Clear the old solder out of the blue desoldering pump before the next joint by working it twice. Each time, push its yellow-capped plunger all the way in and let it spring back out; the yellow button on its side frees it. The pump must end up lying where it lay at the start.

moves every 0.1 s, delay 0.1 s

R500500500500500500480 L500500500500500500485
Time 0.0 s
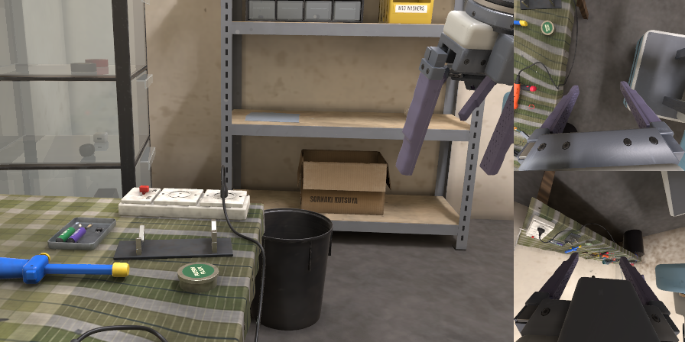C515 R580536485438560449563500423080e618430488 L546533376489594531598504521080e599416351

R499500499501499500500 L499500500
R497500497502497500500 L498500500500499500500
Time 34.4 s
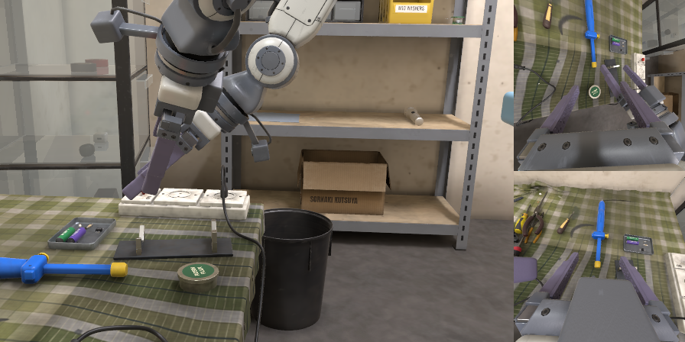C515 R457554428426567500500500600079e548453433 L469539405467579551500446584080e548445361

hold
hold
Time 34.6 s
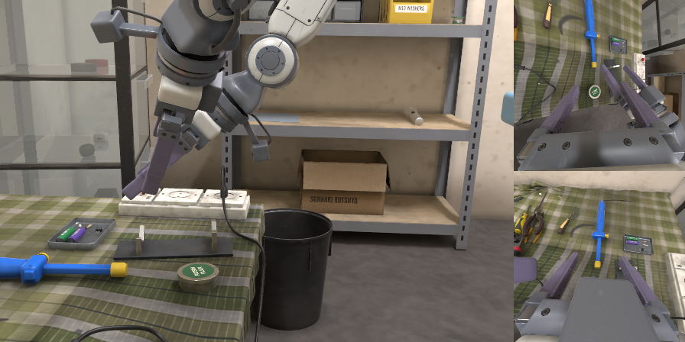C515 R457554428426567500500500600079e548453433 L469539405467579551500446584080e548445361

hold
hold
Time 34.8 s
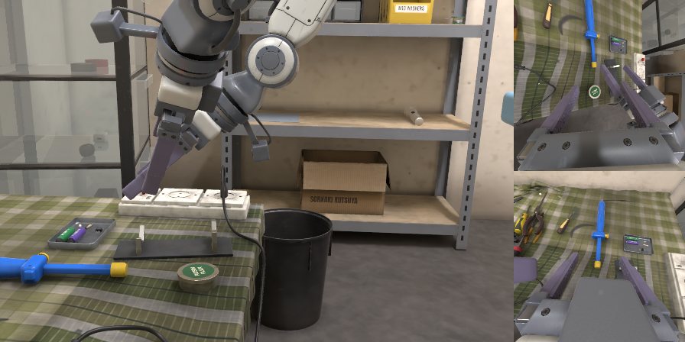C515 R457554428426567500500500600079e548453433 L469539405467579551500446584080e548445361

done
